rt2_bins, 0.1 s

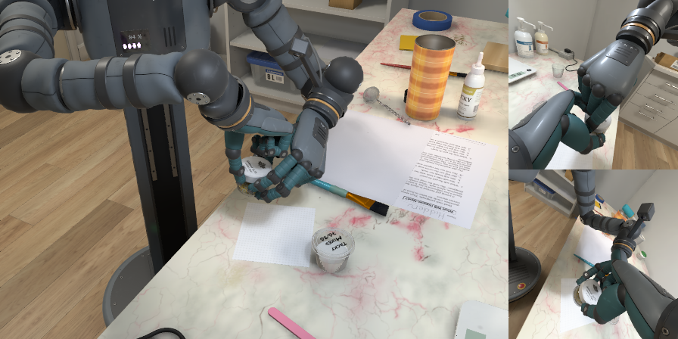R 400 107 130, -1 -1 -100, -53 85 0, 28, tips 16 18 124, 13 78 125, 6 44 63, -10 41 56, -22 41 52. L 399 110 108, -8 -80 -60, -99 11 0, 41, tips 16 -18 124, 24 -74 125, 6 -75 125, -10 -42 56, -22 -41 51. Camera 1021 -64 594, -78 21 -59, 28 96 -2

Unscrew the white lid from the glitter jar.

0 127 128 128 128 128 133 220 128 127 129 128 129 129 128 128 128 128 128 128 128 129 127 128 128 128 128 128 128 185 128 128 128 128 128 128 128 128 128 128 128 128 128 128 128
